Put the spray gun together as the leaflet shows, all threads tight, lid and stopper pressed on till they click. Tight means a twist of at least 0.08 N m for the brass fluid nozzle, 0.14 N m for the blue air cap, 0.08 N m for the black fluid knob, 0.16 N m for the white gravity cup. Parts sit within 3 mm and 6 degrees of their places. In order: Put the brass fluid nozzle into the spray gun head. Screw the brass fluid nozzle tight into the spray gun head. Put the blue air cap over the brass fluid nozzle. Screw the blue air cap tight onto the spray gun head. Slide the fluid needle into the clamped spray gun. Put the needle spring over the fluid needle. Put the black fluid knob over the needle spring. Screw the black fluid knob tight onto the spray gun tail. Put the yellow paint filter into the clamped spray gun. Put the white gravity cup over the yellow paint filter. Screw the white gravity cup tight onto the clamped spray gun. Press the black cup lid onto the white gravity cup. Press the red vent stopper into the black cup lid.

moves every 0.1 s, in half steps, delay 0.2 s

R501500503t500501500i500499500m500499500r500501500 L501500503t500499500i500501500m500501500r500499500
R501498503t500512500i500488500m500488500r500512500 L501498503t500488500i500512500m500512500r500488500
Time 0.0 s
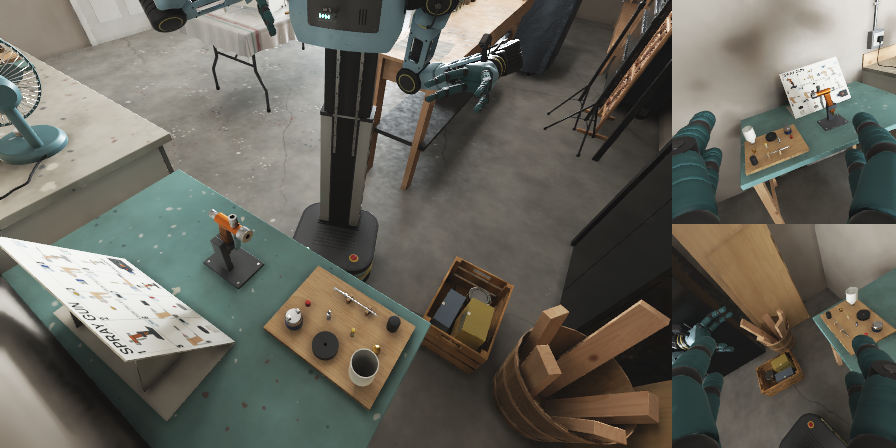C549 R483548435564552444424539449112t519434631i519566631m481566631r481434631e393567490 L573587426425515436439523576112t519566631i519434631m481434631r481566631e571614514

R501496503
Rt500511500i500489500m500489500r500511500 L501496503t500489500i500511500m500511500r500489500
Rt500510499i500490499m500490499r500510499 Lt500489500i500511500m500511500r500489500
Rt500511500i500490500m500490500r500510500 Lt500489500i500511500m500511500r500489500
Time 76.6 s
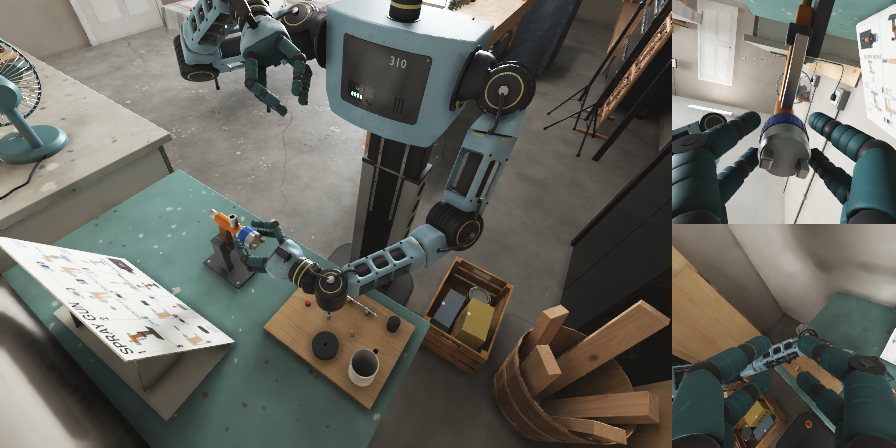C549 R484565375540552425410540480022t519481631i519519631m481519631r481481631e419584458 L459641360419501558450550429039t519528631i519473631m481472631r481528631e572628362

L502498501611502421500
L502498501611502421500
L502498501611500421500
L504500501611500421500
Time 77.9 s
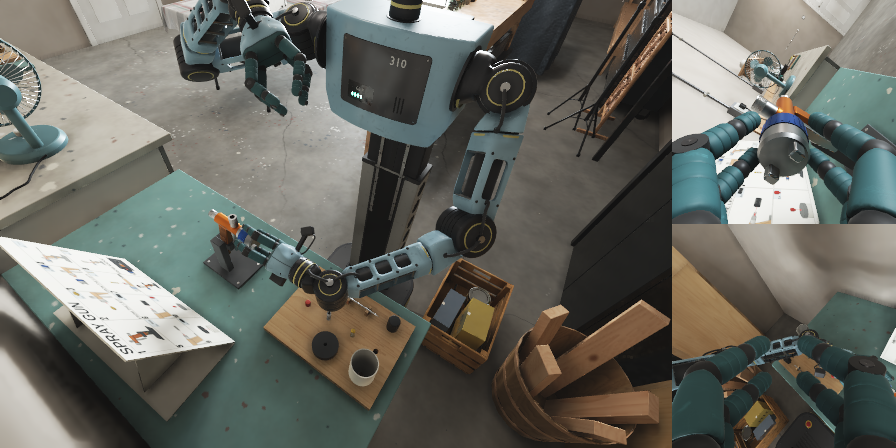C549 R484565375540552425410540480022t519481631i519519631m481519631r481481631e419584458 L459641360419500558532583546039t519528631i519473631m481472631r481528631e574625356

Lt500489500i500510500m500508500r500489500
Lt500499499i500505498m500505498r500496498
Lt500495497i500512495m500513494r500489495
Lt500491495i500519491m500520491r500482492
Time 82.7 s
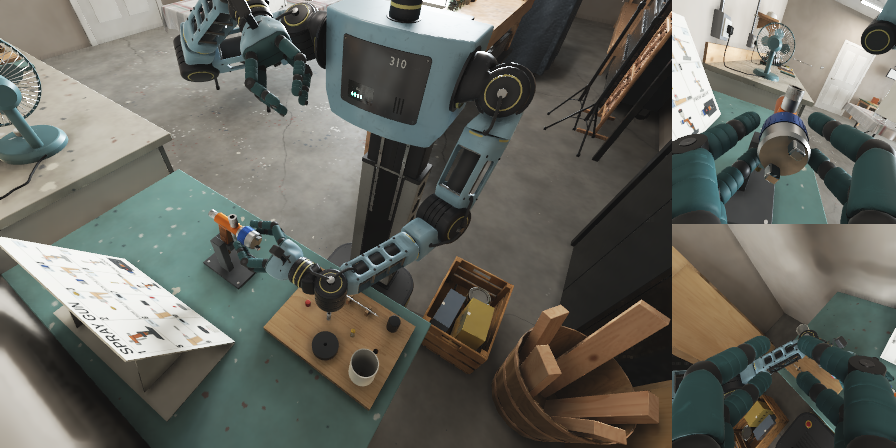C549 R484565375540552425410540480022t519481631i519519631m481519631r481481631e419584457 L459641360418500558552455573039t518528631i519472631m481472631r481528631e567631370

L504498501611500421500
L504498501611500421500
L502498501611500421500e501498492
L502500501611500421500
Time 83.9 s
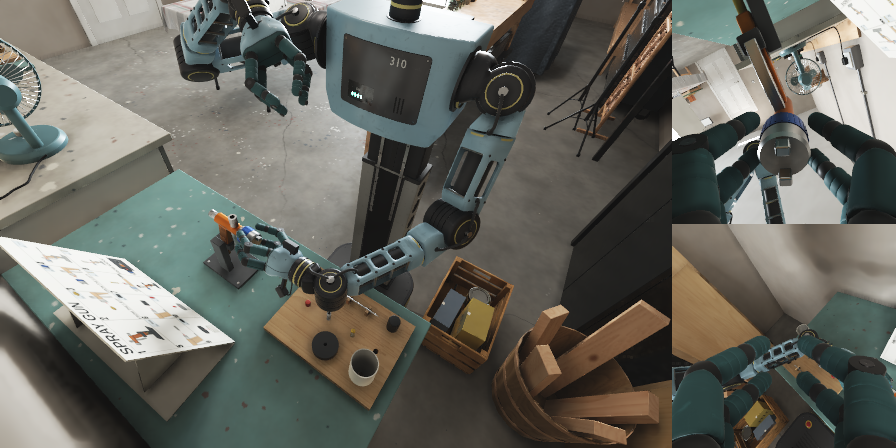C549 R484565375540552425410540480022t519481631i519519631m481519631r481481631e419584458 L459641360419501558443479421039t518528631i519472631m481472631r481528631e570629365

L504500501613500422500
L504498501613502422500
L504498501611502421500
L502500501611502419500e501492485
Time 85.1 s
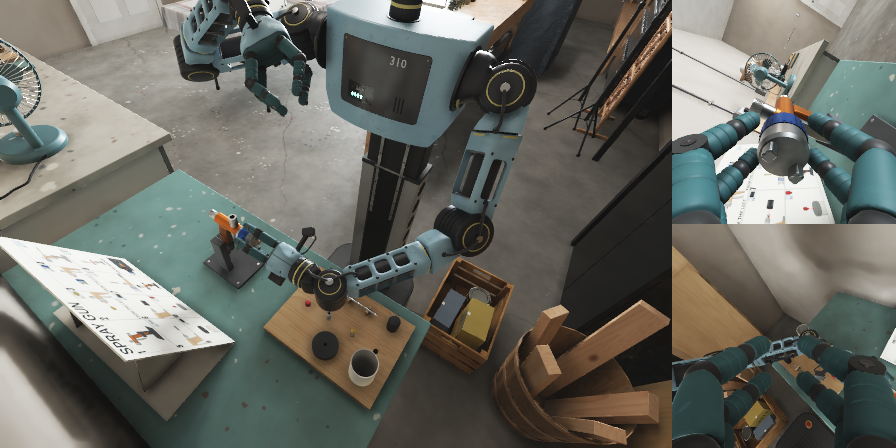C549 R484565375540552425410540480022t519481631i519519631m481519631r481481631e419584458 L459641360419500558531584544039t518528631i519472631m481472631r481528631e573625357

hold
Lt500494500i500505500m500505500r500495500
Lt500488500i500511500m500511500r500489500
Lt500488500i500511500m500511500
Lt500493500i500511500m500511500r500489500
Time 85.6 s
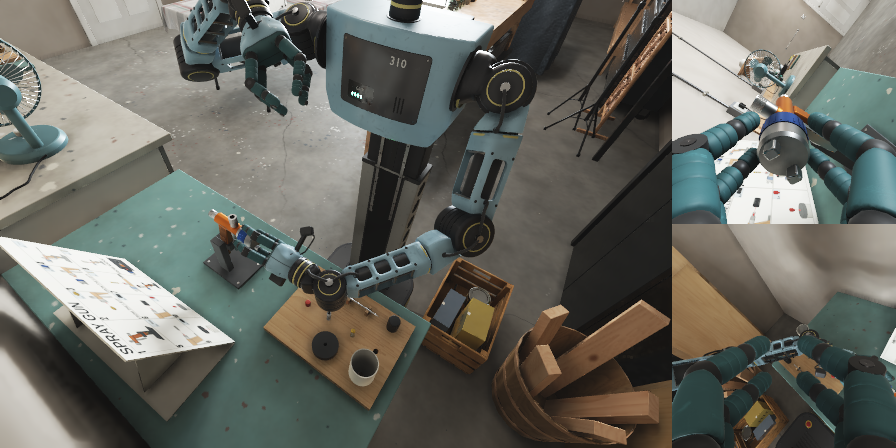C549 R484565375540552425410540480022t519481631i519519631m481519631r481481631e419584458 L459641360419500558533582546035t518525631i519474631m481474631r481526631e573625357

Lt500498499i500503499m500502499r500498499
Lt500494496i500509496m500509496r500492496
L501498503494500506500t500490495i500513494m500513494r500488494
L502498501461500529500r500488495
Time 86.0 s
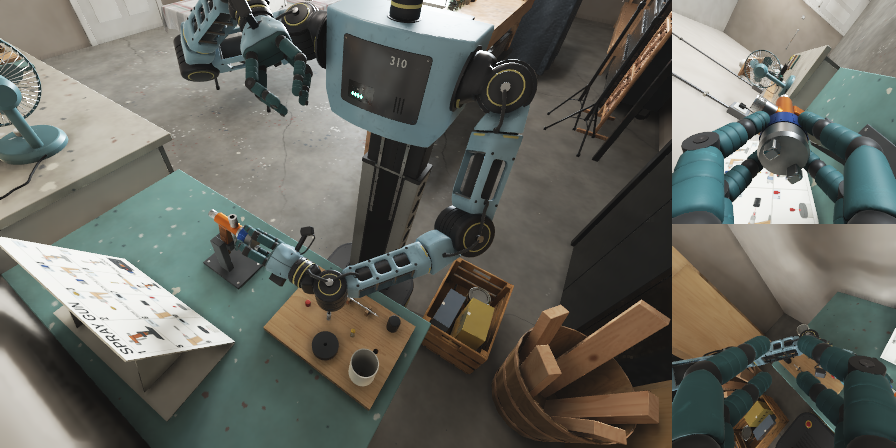C549 R484565375540552425410540480022t519481631i519519631m481519631r481481631e419584457 L459641360419500558533582546022t519519630i519481631m481481630r481519630e573625357

L504498501425500555500t500492497
L504498499398500573500t500491497i500513495r500488495
L504498499387500578500t500490496i500515494m500514494r500485494e491510522
L504498499386500582500t499489496i500517493m500517493r500483493
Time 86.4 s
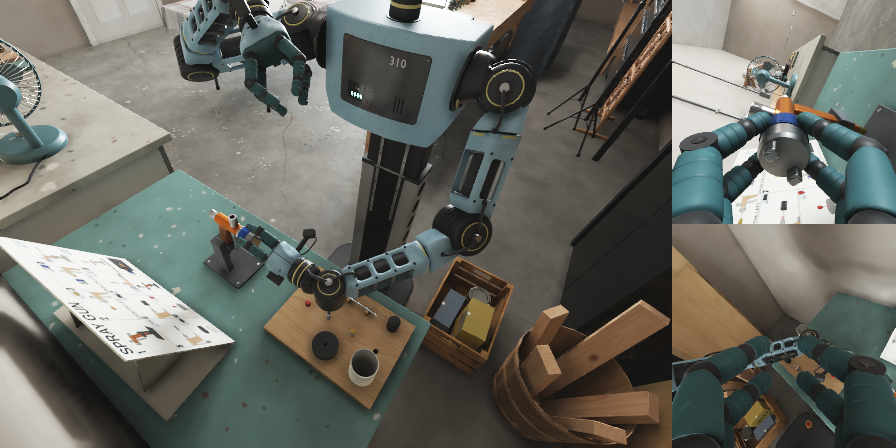C549 R483565375540552425410540480022t519481631i519519631m481519631r481481631e419584458 L458641360419499558503600504020t519518630i519482630m481482630r481518630e572626358

L504498501386500582500t499488496i500518492m500518493r500482493
L504500499386500582500m500517493
L504500499384500582500
L504498499384498582500
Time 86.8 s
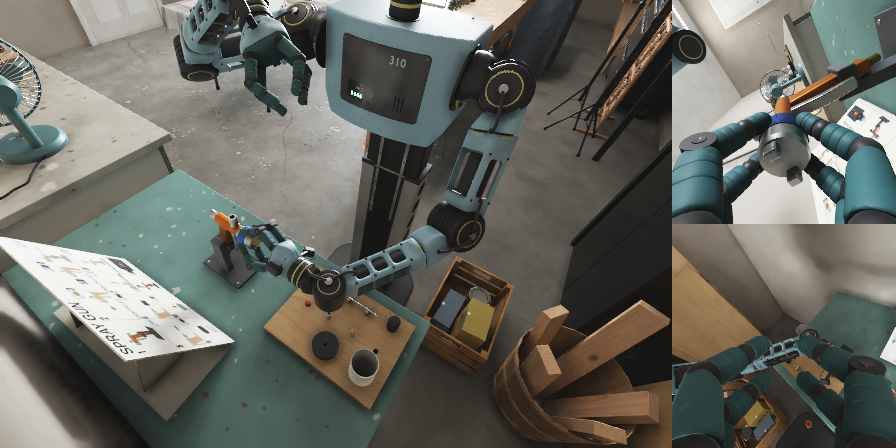C549 R483565375540552425410540480022t519481631i519519631m481519631r481481631e419584458 L458641361419500559462577448019t519517630i519482630m481482630r481518630e571628362

L504498499385500584500
L504500499385500584500
L504500499386500582500
L504500499386498582500
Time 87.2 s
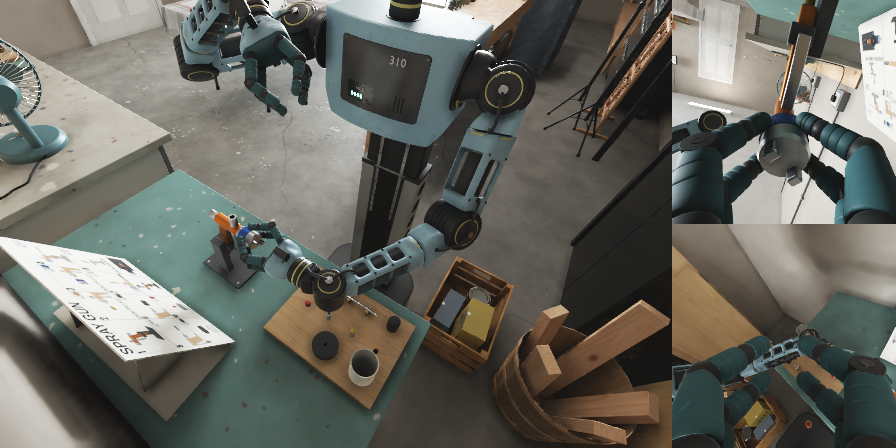C549 R483565375540552425410540480022t519481631i519519631m481519631r481481631e419584458 L458641361419500559441501419019t519517630i519482630m481482630r481518630e570629364

L504500499386498582500e492508516
L504500499385500584500
L504500499389500579500
L504500499409500564500
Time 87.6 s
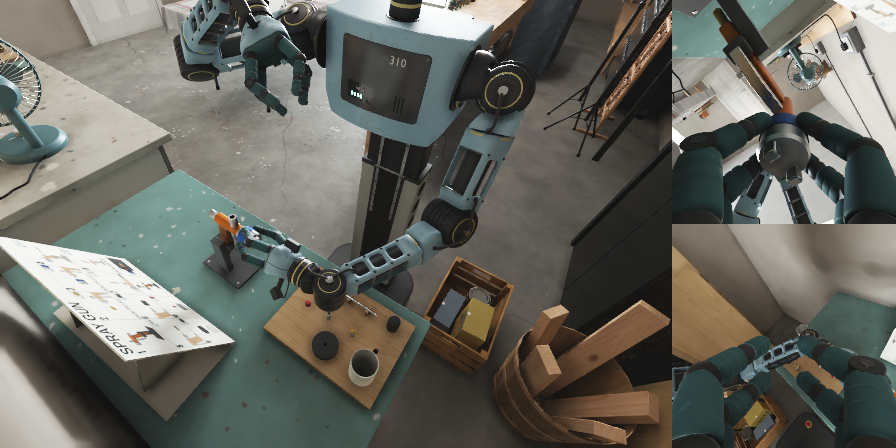C549 R483565375540552425410540480022t519481631i519519631m481519631r481481631e419584457 L458641361419500558461425446019t519517630i519482630m481482630r481518630e569630367

L504500499433498549500
L504500499450500536500
L504500499458500530500
L504498499467500523500
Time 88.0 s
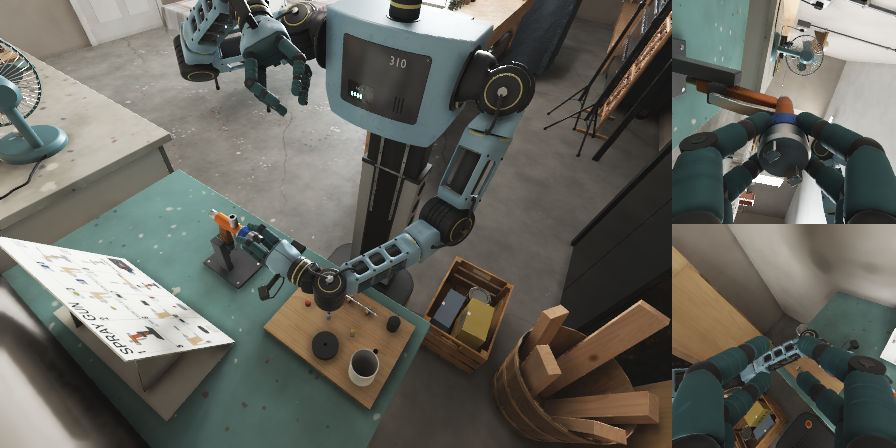C549 R483565375540552425410540480022t519481631i519519631m481519631r481481631e419584457 L458641361419500558491401488019t519517630i519482630m481482630r481518630e568630368

L504498501505500497500
hold
hold
hold
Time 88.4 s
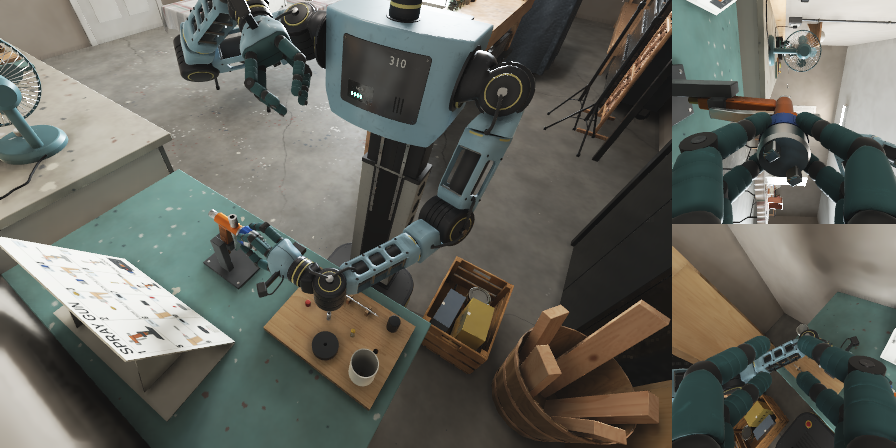C549 R483565375540552425410540480022t519481631i519519631m481519631r481481631e419584457 L458641361419500558495400493019t519517630i519482630m481482630r481517630e568630368

hold
L504500499486500510500
L504500499473500518500
L504500499464500526500
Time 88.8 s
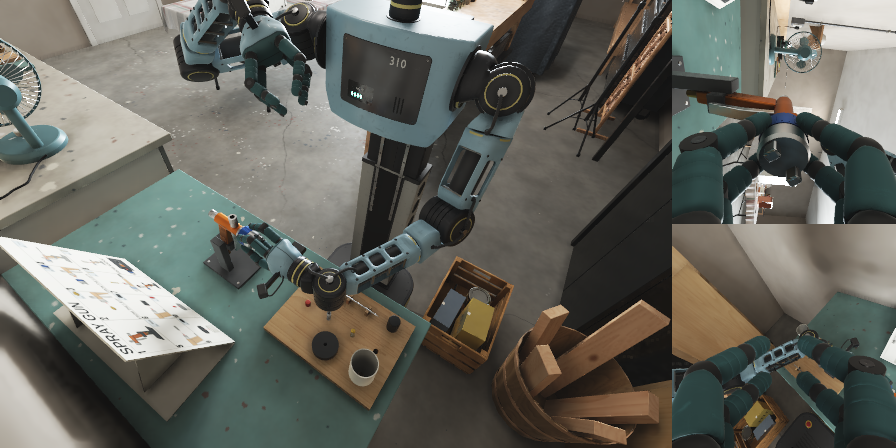C549 R483565375540552425410540480022t519481631i519519631m481519631r481481631e419584457 L458641361419500558496400494019t519517630i519482630m481482630r481517630e568630368

L504498501461500529500
L504500501461500529500
L504498501461500527500
L504498501467500523500
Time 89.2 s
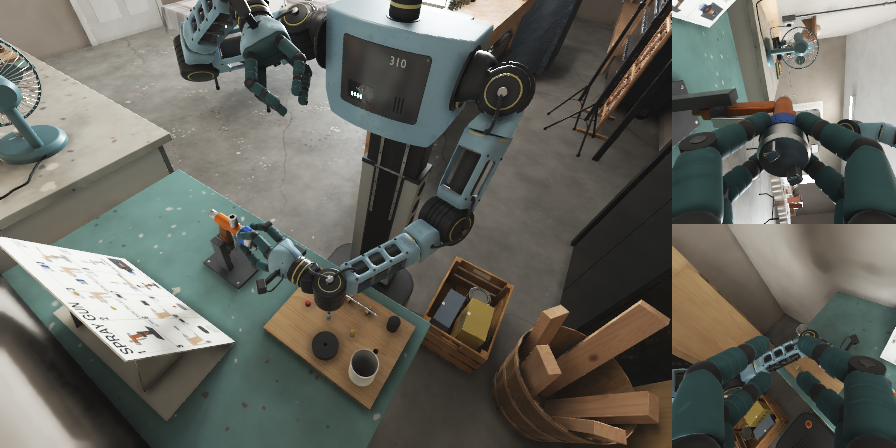C549 R483565375540552425410540480022t519481631i519519631m481519631r481481631e419584457 L458641361419500558514403519019t519517630i519482630m481483630r481518630e568630368

L504498499475500517500i501519493m501517493r501482493
L504498501506500496500t498490496i501520492m501516493r501482492
hold
hold
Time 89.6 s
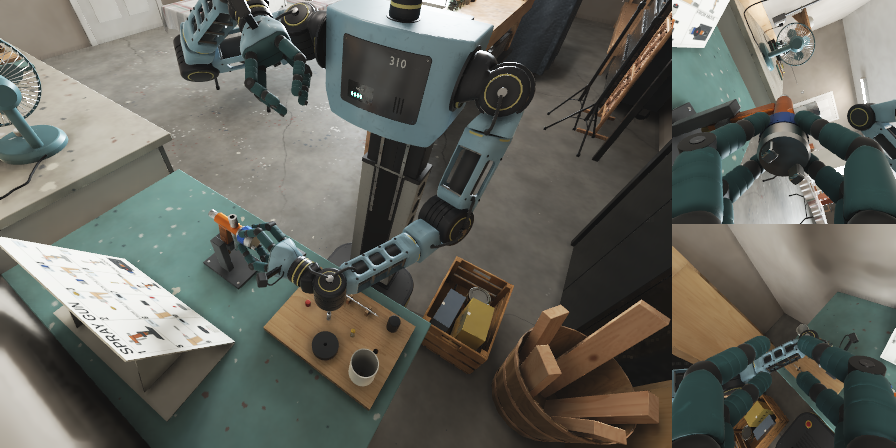C549 R483565375540552425410540480022t519481631i519519631m481519631r481481631e419584457 L458641361419501558520406528019t520516630i519481630m481484629r481517630e568630369

Li501520492m501516493r501483493
Li501520492m501516493r501483493
Lt499493498i501513495m501511496r501489496
Lt500498499i500503499m500503499r500497499
Lt500502500i500498500m500498500r500502500
Lt500504500i500497500m500497500r500504500
Lt499507500i500494500m500493500r500507500
Lt499509501i500492501m500492501r500508501
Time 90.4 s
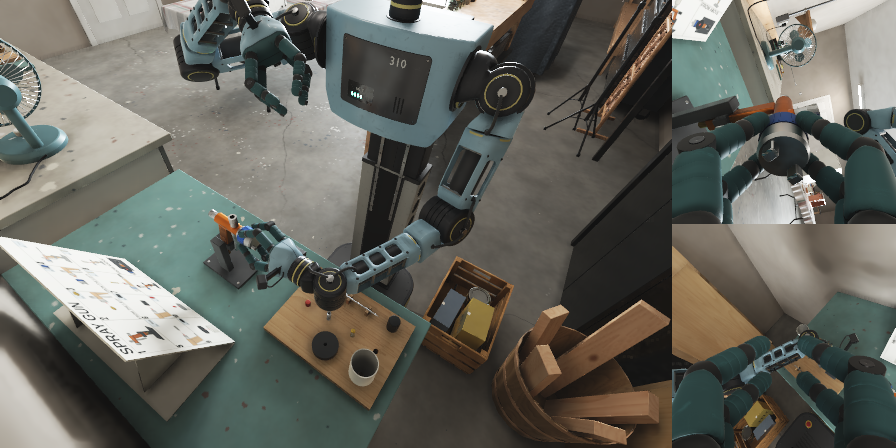C549 R484565375540552425410540480022t519481631i519519631m481519631r481481631e419584457 L458641361419501558516404524023t520518630i519479630m481481630r481519630e568630368

Lt499509501m500491501
Lt499504501i500497501m500495501
L508500496
L522498486i500501500
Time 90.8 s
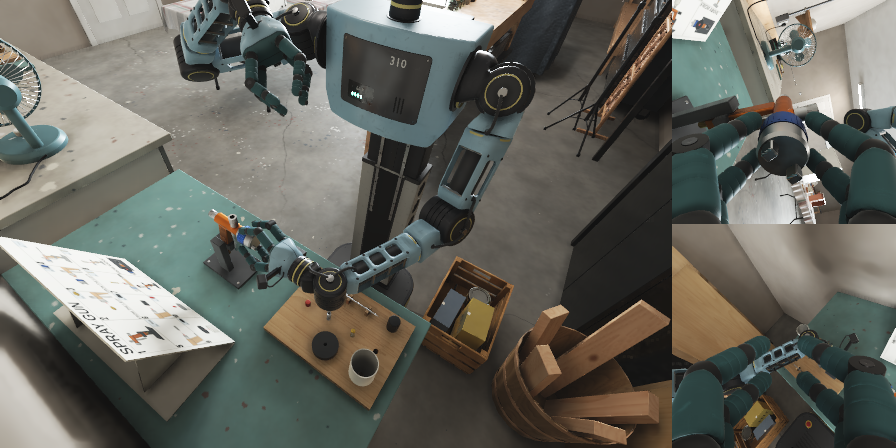C549 R484565375540552425410540480022t519481631i519519631m481519631r481481631e419584457 L458641361419501558516404524040t519528631i519472631m481473631r481526631e568630368

L540498473
L563496458498498499500
L582492445494494498500
L601486437485486493500
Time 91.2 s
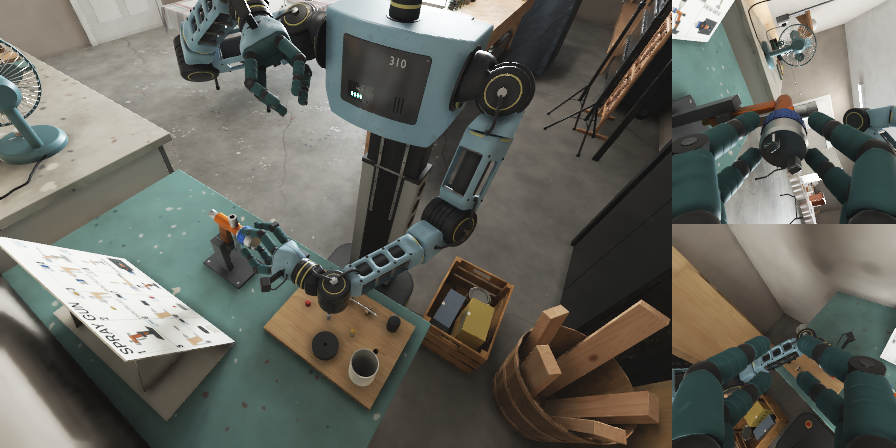C549 R483565375540552425410540480022t519481631i519519631m481519631r481481631e419584458 L462641358419501558516404524039t519528631i519472631m481472631r481527631e573631367

L614480430477478488500e611498495
L625474428468472483500
L630468425465468480500
L632466426461468478500
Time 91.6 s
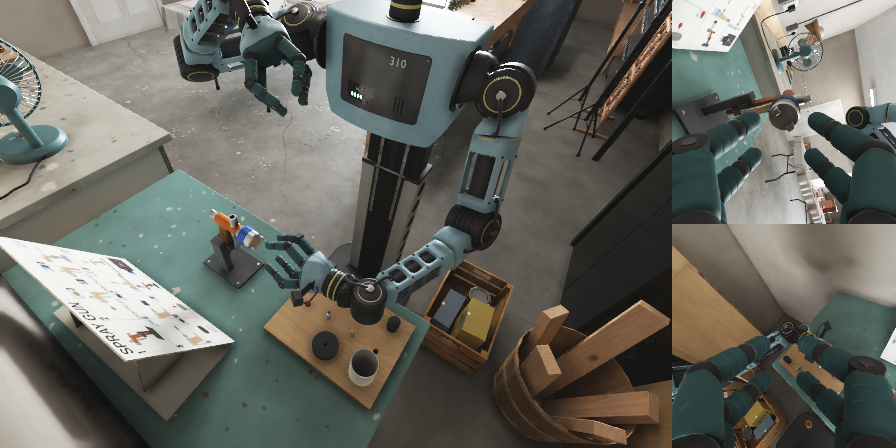C549 R484565375540552425410540480022t519481631i519519631m481519631r481481631e419584458 L483638344413514547506408538039t519528631i519472631m481472631r481527631e591630366

L632466426460468476500e628452501
L630466425458468473500e619444504
L631466424459468472500
L629466423459470472500
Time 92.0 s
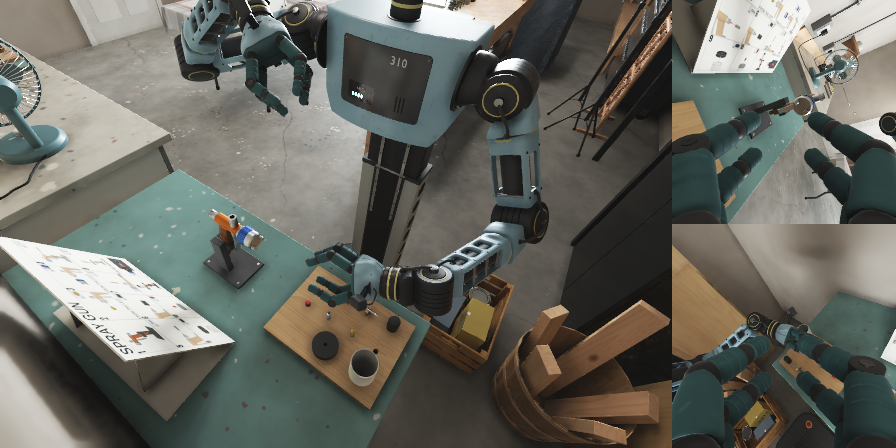C549 R484565375540552425410540480022t519481631i519519631m481519631r481481631e419584458 L503634332409533526486418555039t519528631i519472631m481472631r481527631e615623366

L629466423460472470500
L628468425460472468500e571440526
L628468425461472466500e555454531
L627468422461472466500
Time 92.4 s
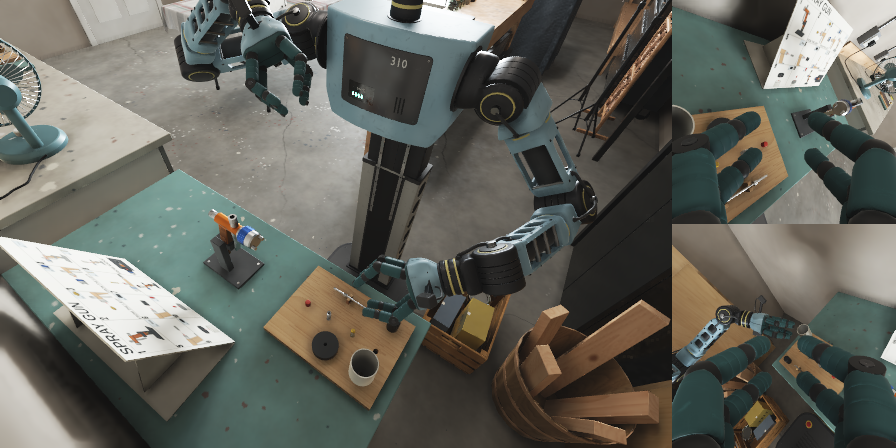C549 R484565375540552425410540480022t519481631i519519631m481519631r481481631e419584458 L526629318414552499462438569039t519528631i519472631m481472631r481527631e632611369

L627468422461472464500
L629468423463472460500
L627470424465472461500
L618472430466474461500
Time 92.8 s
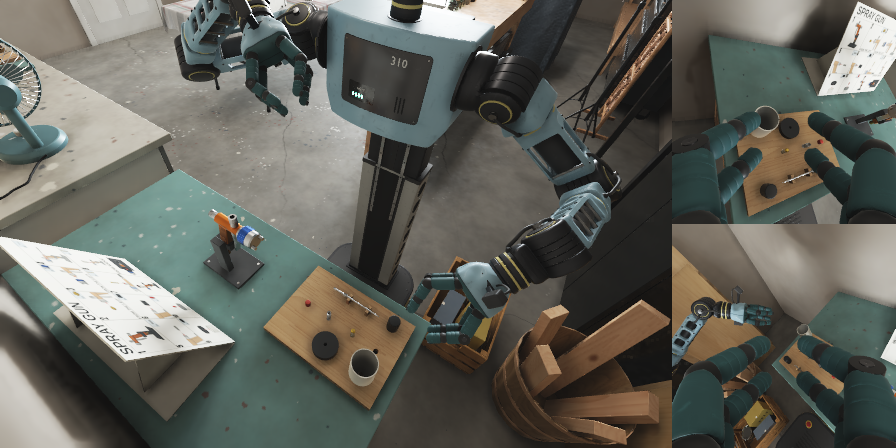C549 R484565375540552425410540480022t519481631i519519631m481519631r481481631e419584457 L548624304429564472440465572039t519528631i519473631m481472631r481527631e638606375

L602476439471478467500
L579482453479482474500
L555488468485486480500m500501500
L531494483
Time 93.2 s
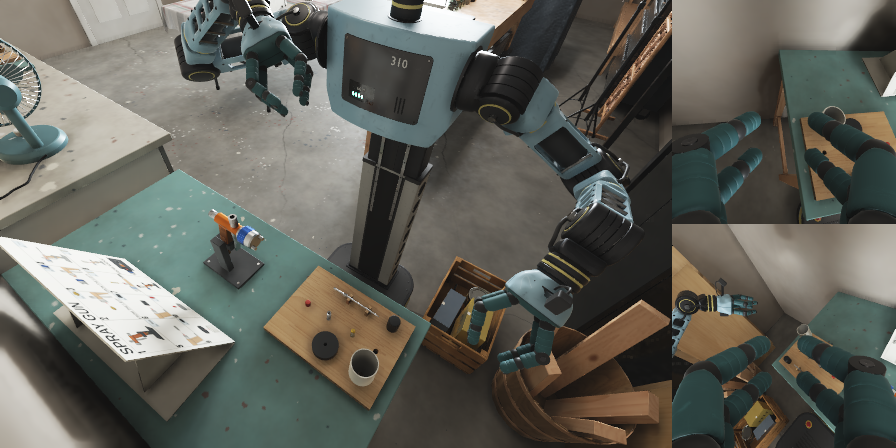C549 R484565375540552425410540480022t519481631i519519631m481519631r481481631e419584457 L568619291448570451426492567039t519528631i519473631m481472631r481527631e640603377

hold
hold
L501498503
hold
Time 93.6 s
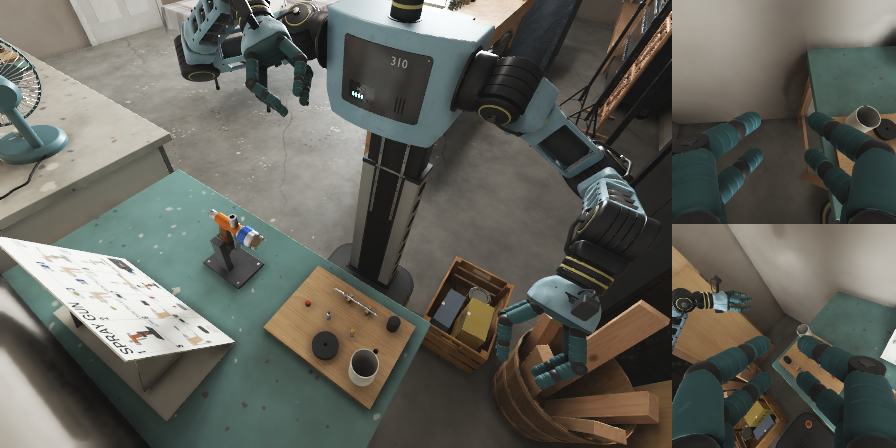C549 R484565375540553425410540480022t519481631i519519631m481519631r481481631e419584457 L574618288455571445423500563039t519528631i519473631m481473631r481527631e641603377

hold
hold
L499498502
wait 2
L499498504
R500498500498500499500
R499492491494502498500
R497482478487502496500
R494470462477504494500
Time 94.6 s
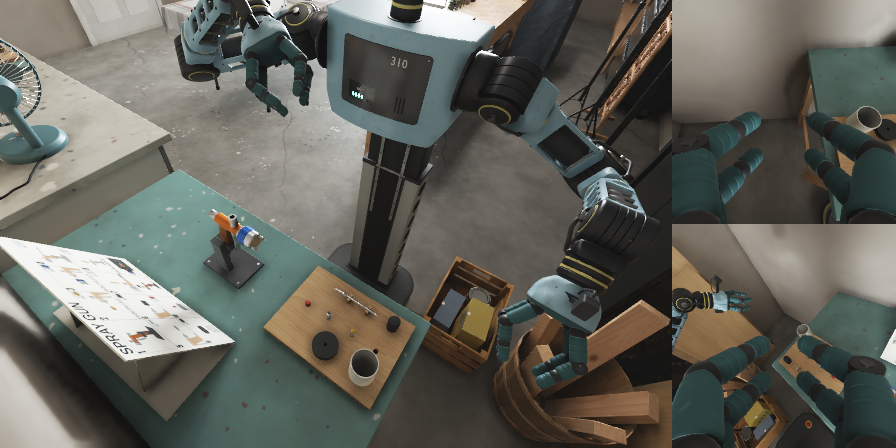C549 R484565374540552424410540480022t519481631i519519631m481519631r481481631e419585457 L573618288456571445422500563039t519528631i519473631m481473631r481527631e641603377

R491456444466506493500
R487444432456508492500e507516479
R485432423446510490500e508520477
R482420420435510493500e511526474
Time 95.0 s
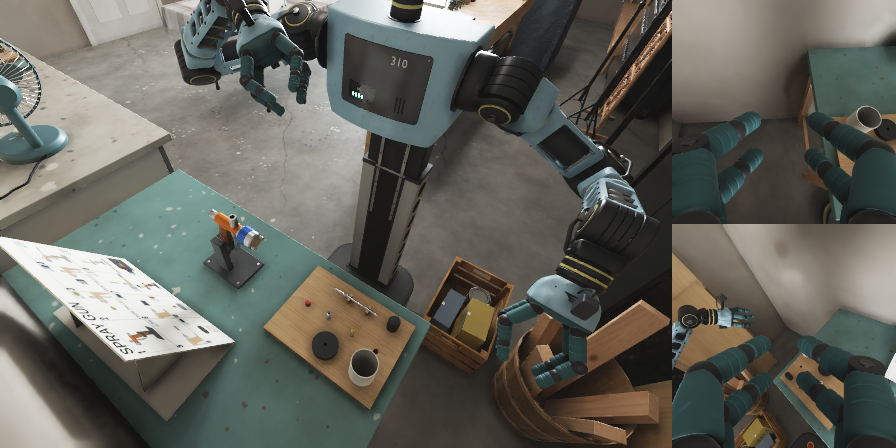C549 R483559366539539417411540477022t519481631i519519631m481519631r481481631e420587453 L573618288456571445422500563039t519528631i519473631m481473631r481527631e641603377

R484414423425510496500e515534469
R487410430419508502500e521538463
R497414444415506509500e524542460
R513422460410502518500e529546457
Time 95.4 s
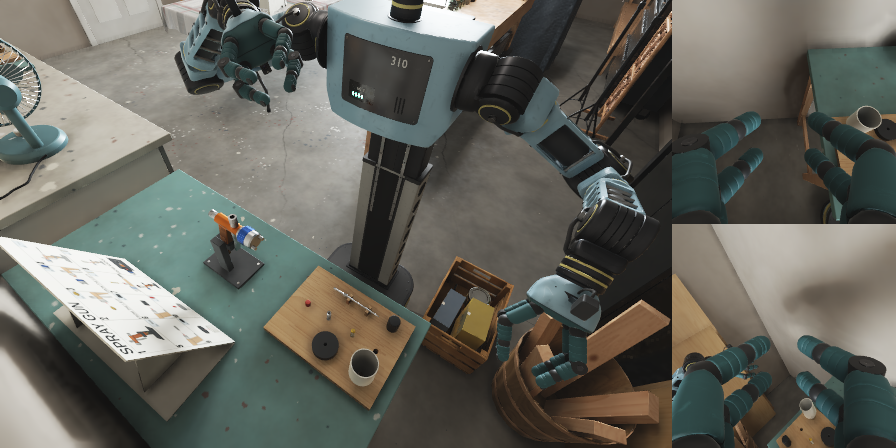C549 R480545351536504407411532467022t519481631i519519631m481519631r481481631e422591448 L573618288456571445422500563039t519528631i519473631m481473631r481527631e641603377

R539436479406498530500e534550454
R570454498401494543500e540548448
R608480517400490559500
R643516533399486574500e547538442
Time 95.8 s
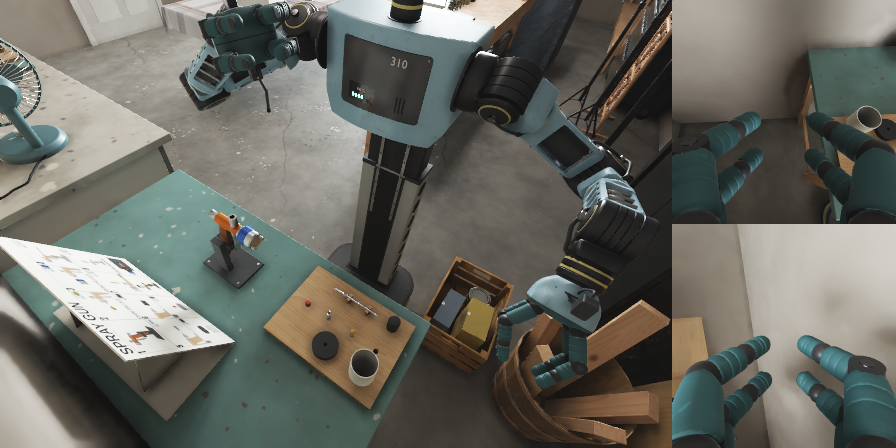C549 R483530344538460416409500459022t519481631i519519631m481519631r481481631e427598440 L573618288456571445422500563039t519528631i519473631m481473631r481527631e641603377

R673558545401480587500e552532439
R691606553406472597500e554528440
R699658556415466609500e554522440
R688704556421462617500e553514442
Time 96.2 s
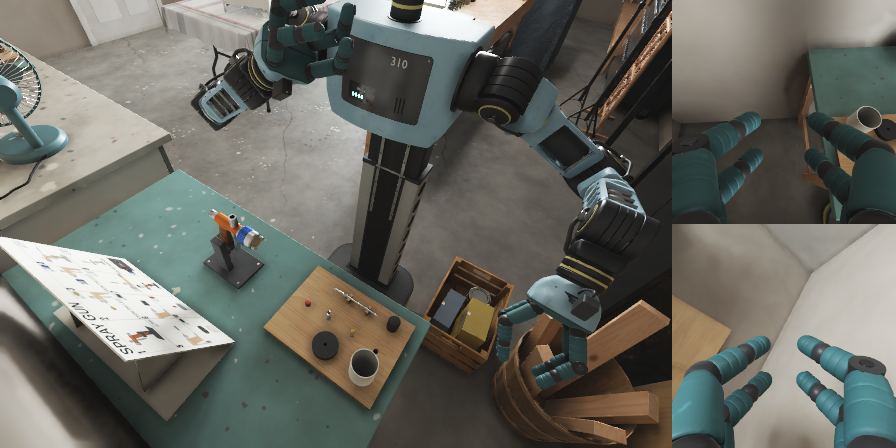C549 R508533350566443452426440470022t519481631i519519631m481519631r481481631e436605430 L573618288456571445422500563039t519528631i519473631m481473631r481527631e641603377

R666736551420460625500e552500439
R632754540415456634500e550482432
R585758522413452640500e548468425
R534750505417450641500e548458425
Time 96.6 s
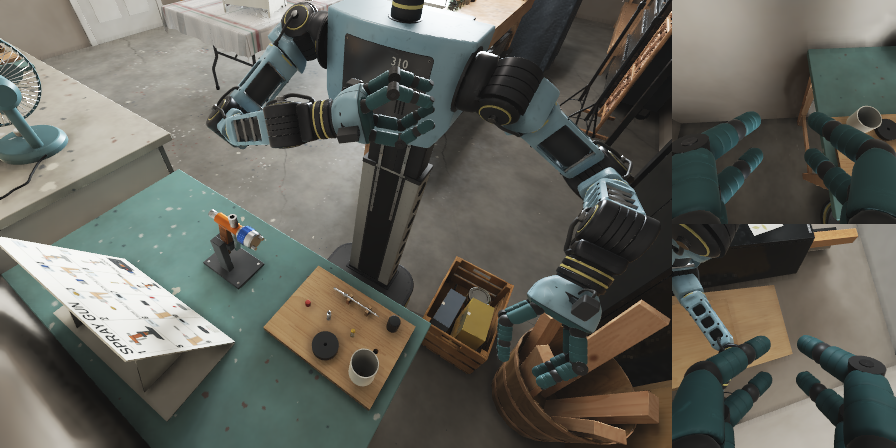C549 R541569359599487489487401503022t519481631i519519631m481519631r481481631e446607420 L573618288456571445422500563039t519528631i519473631m481473631r481527631e641602377

R484726486427450636500e546456433
R446690473440454630500e546454439
R419650465451458623500e545456448
R406610458460464613500e545460454
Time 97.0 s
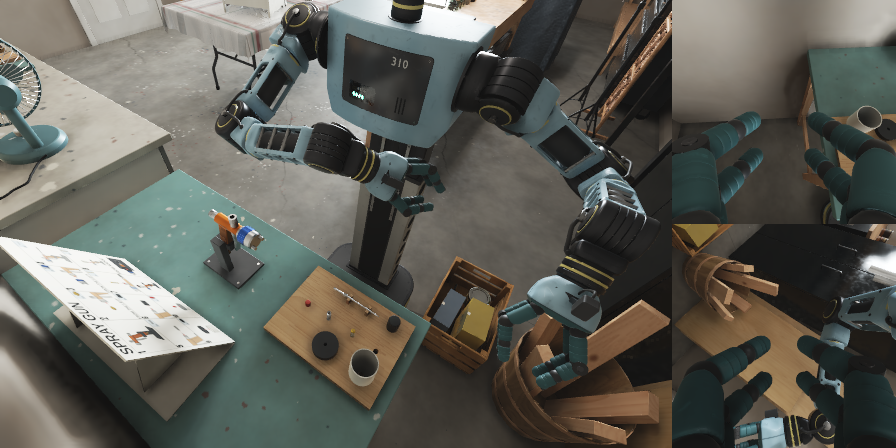C549 R547613360578563504551433554022t519481631i519519631m481519631r481481631e454601409 L574618288456571445422500563039t519528631i519473631m481473631r481527631e641603377

R406572458466470601500e542466461
R413544463475478587500e535472470
R425522471481484570500e532476475
R444508479487488552500e525482483
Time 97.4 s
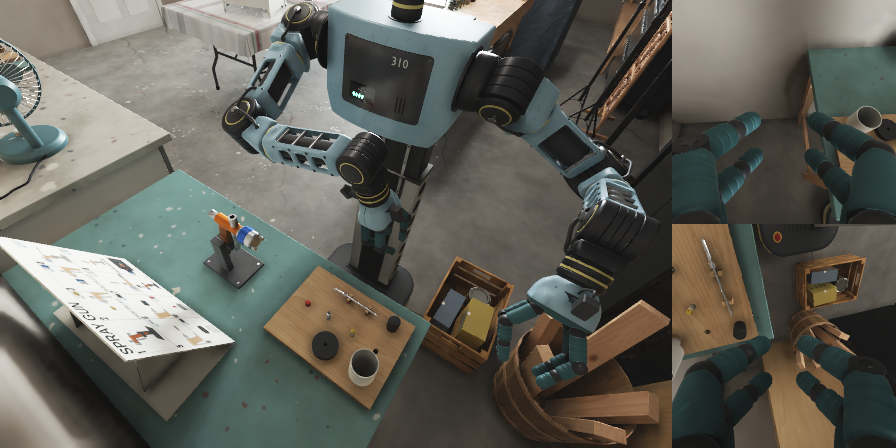C549 R530634352524597496563488577022t519481631i519519631m481519631r481481631e461595402 L573618288456571445422500563039t519528631i519473631m481473631r481527631e641603377

R462500487490492535500e516488489
R480498496496496520500
hold
hold
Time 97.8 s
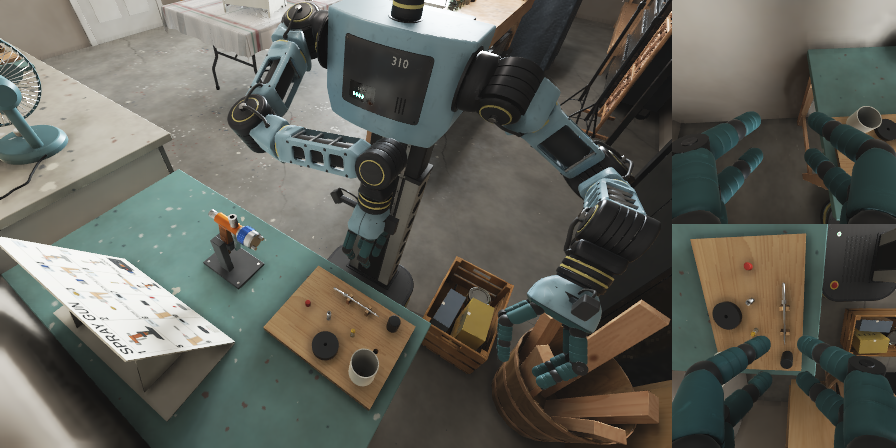C549 R520636347494599489557512581022t519481631i519519631m481519631r481481631e463593400 L573618288456571445422500563039t519528631i519473631m481473631r481527631e641603377

hold
hold
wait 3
R497516503
R497534501
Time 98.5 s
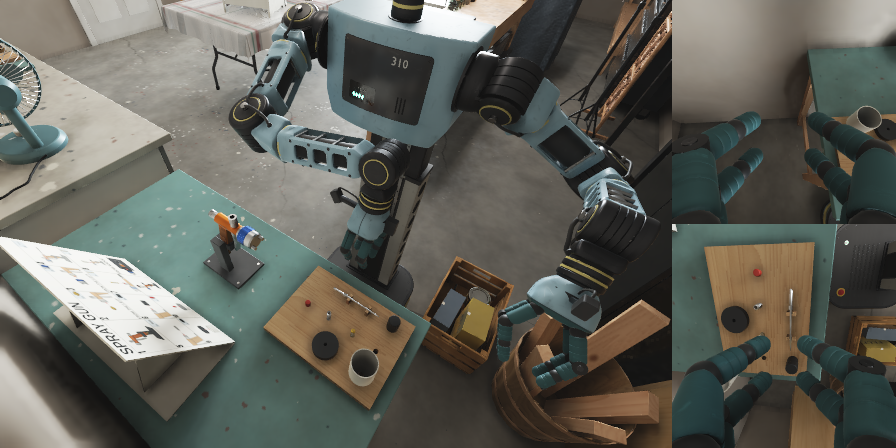C549 R519636347492599489557513581022t519481631i519519631m481519631r481481631e464593400 L573618288456571445423500563039t519528631i519473631m481473631r481527631e641603377

R496562501
R496584501497500501500
R496606501
R496620499
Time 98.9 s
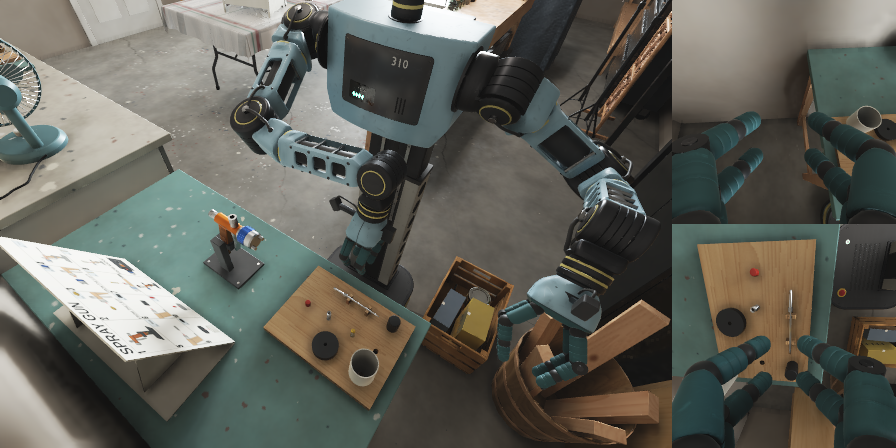C549 R519645347492599489557514581022t519481631i519519631m481519631r481481631e464596401 L573618288456571445422500563039t519528631i519473631m481473631r481527631e641603377

R496616499
R496602501
R496578501
R497556501
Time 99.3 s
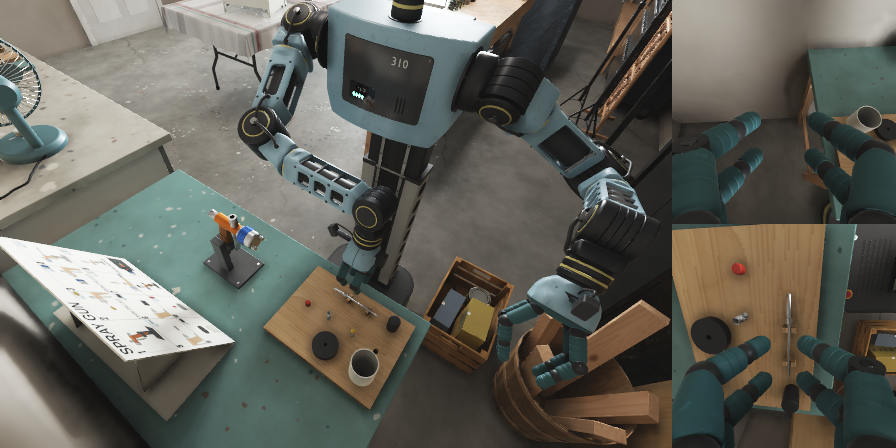C549 R518667346492599489557514581022t519481631i519519631m481519631r481481631e467603404 L573618288456571445422500563039t519528631i519473631m481473631r481527631e641603377

R499530502
hold
hold
hold
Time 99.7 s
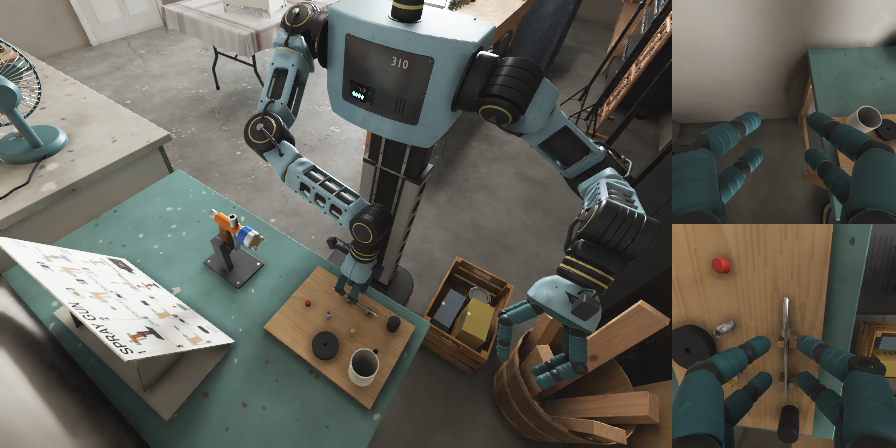C549 R518672346492599488557514581022t519481631i519519631m481519631r481481631e468605405 L573618288456571445423500563039t519528631i519473631m481473631r481527631e641603377

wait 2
R499512502
R498524499
R498532499
R497532501
